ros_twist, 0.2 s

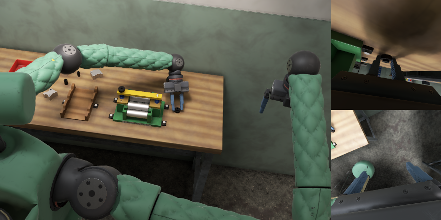R 510 -715 385, 0 0 -100, 0 -100 0, 110. L 750 -341 18, -65 -27 -70, 38 -92 0, 29. Base. Camera -305 -482 1228, 64 12 -76, 25 -97 6

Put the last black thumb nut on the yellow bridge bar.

right_twist: {linear: {x: 0.000, y: 0.000, z: 0.000}, angular: {x: 0.00, y: 0.00, z: 0.00}}
right_gripper: {position: 0.110}
left_twist: {linear: {x: -0.001, y: 0.000, z: 0.005}, angular: {x: 0.00, y: 0.00, z: 0.00}}
left_gripper: {position: 0.000}
cmd_vel: {linear: {x: 0.000, y: 0.000}, angular: {z: 0.00}}
